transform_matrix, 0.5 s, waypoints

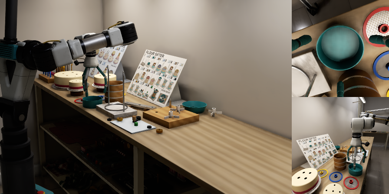R 493 -40 83, 0 -1 -100, 93 37 0, 124, tips 0 -69 199, 59 34 200, -59 34 200. Base. Camera -1084 -1694 674, 75 60 -26, 63 -78 0
matrix: -0.371 0.929 0.002 0.493 0.929 0.371 -0.006 -0.040 -0.006 -0.001 -1.000 0.083; gripper: 0.124; thumb: 0.000 -0.069 0.199; index: 0.059 0.034 0.200; middle: -0.059 0.034 0.200
base: 0.000 0.000 0.000

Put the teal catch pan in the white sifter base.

matrix: -0.374 0.927 0.001 0.493 0.927 0.374 0.003 -0.041 0.002 0.002 -1.000 0.036; gripper: 0.125; index: 0.059 0.035 0.200; middle: -0.059 0.035 0.200
